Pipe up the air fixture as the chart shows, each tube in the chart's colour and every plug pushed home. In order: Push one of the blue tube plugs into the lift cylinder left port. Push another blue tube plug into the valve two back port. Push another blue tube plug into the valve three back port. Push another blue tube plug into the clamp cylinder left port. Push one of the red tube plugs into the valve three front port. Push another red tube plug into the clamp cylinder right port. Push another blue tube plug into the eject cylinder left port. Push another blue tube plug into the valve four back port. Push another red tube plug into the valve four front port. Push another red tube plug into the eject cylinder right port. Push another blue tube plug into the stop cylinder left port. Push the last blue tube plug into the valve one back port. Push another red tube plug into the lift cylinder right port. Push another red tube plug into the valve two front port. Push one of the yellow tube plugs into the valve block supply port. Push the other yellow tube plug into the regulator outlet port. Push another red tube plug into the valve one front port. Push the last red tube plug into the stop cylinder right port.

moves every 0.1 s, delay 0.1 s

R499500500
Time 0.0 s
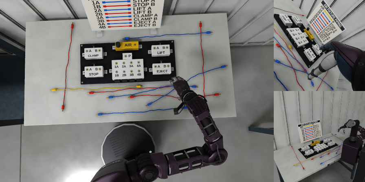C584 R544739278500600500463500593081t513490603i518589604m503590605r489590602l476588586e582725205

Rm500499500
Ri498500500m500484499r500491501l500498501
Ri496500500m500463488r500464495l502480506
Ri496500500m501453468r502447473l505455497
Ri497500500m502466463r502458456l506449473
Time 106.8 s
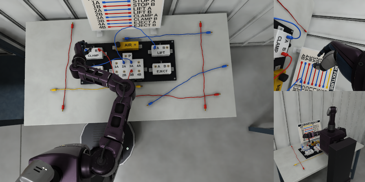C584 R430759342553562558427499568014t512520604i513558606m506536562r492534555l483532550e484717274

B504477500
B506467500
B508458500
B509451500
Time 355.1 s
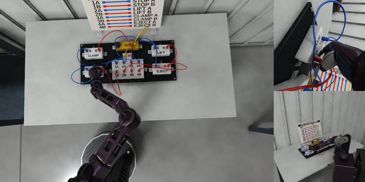C584 R438798318540562568412506547014t512520604i513558605m506536562r492534555l482533550e487736242

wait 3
R500492499
R500485499
R500479500
R500480500t500503500i500496500
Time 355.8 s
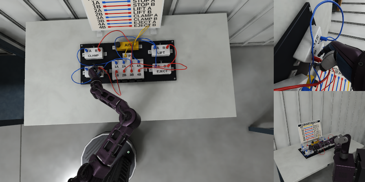C584 R438795318540562568412506547014t512521604i513558605m506536562r492534556l482533550e488734242

R500485500
R500491499t500503500i500496500
Rt500503500i500496500
Ri500496500
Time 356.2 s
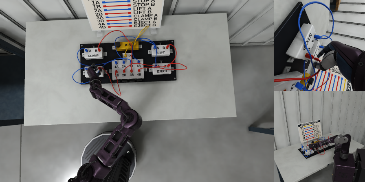C584 R438790318540562568412506547009t512524604i513554605m506536562r492534556l482533550e490733241

R499500500t500503500i500496500
Rt500503500i500495500
R499501499t500503500
R499502499t500503500i501495500
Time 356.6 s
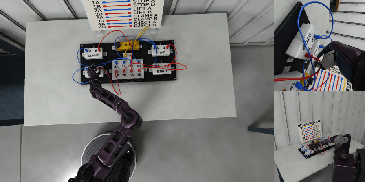C584 R438790318540562568412506547003t513527604i513549605m506536562r492534556l482533550e489733241

R500504499t500498501i501495500
R500506499i501495500
R500508499t500497500i501494499
R499509499i501494498
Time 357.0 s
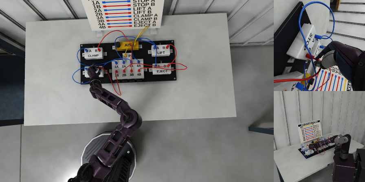C584 R438792318540561568412506547002t512526605i514545606m506536562r492534556l482533550e489734241

R500510499t501508498i501493497r500500499
R500511499t501515496i502487495m500500498r500500498l500501498
R501512499t502521493i503482491m500500497r500500497l501500498
R501514499t502520492i504480490l501500498
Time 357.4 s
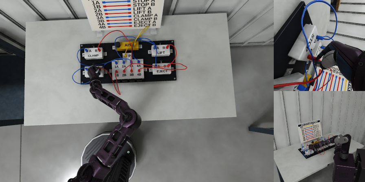C584 R437793318540561569412505547000t513530604i514541605m506536561r492534554l482533549e488735242

Rm500500497r500500498l501500498
Rr500500498l500500498
Rm500500497r500500498l500500498
Rr500500498l500500498
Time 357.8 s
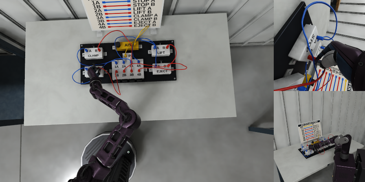C584 R437793318540560569412505547000t513532603i514541605m506536557r492534551l482533546e488735242

Rm500500497r500500498
Rr499500498l500501498
Rr499501498
R502508499m500501499
R502502499m500501499r500501499l500501499
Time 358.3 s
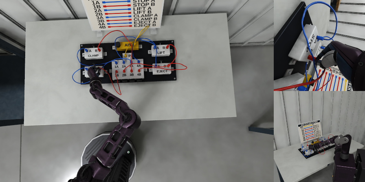C584 R437793318540560569412505547000t513532603i514541605m506536554r491534548l482534544e488735242

R502499499i504480490r500501499
R502497499m500501499
R501497499t502514495i503486493m500500501r500500501l500500501
Rt500502499i500502499m500499505r500499503l501499503
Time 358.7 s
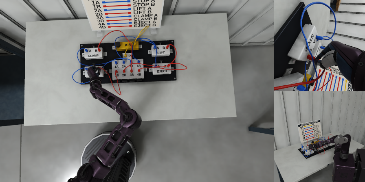C584 R438792318540561568412506547000t513531604i514540605m506538553r492535547l482535543e489734241

Rt500492501i499515501m500500507r500499507l501498506
Rt500489501i499516500m500501506l500499503
Rt500489501i499514500m500500505
Rt500495500i499506500r500500502l500500501
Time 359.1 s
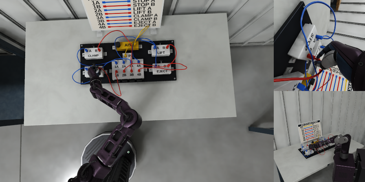C584 R438792318540562568412506547010t513524604i513555605m506538560r492534554l482533548e489734241

Rl500499502
Ri500499500
R500500499i500499500
Rl500500501
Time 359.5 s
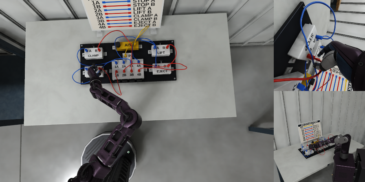C584 R438792318540562568412506547014t513521604i513558605m506537562r492534555l482532549e489734241

hold
hold
R496493494
R493486489
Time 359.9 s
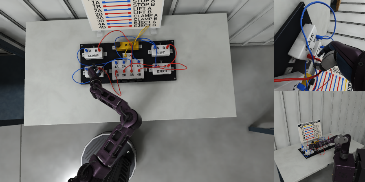C584 R438792318540562568412506547014t513521604i513558605m506537562r492534555l482532550e489734241

R491475486
R492467485
R492457484
R493450480
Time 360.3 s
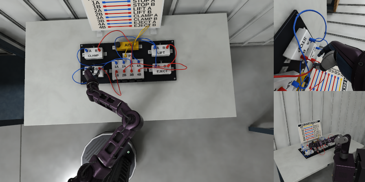C584 R435780312540561568412506547014t513521604i513558605m506537562r492534556l482532550e492730239

R495449472
R497453463
R498459454
R499465451
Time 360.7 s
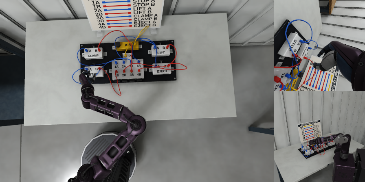C584 R433762300540561568412506547014t513521604i513558605m506537562r492534556l482532550e497725234

R499470451
R499473456
R499479466
R499485477
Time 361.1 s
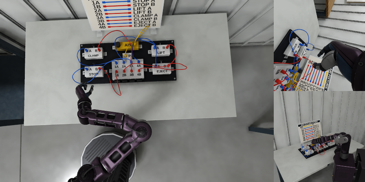C584 R433752283540561568412506547014t513521604i513558605m506537562r492534556l482532550e502721229

R499493488
hold
hold
hold
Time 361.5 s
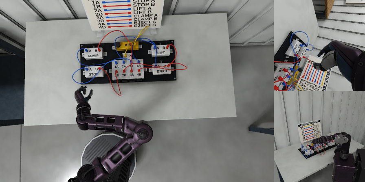C584 R433750280540561568412506547014t513521604i513558605m506537562r492534556l482532550e502721229

hold
hold
hold
hold
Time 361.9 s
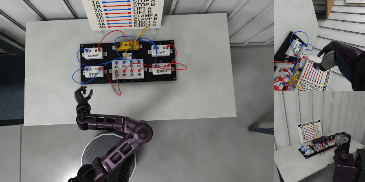C584 R433750280540561568412506547014t513521604i513558605m506537562r492534556l482532550e502721229

hold
hold
hold
hold
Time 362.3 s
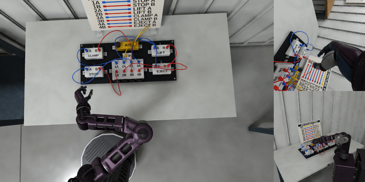C584 R433750280540562568412506547014t513521604i513558605m506537562r492534556l482532550e502721229

done
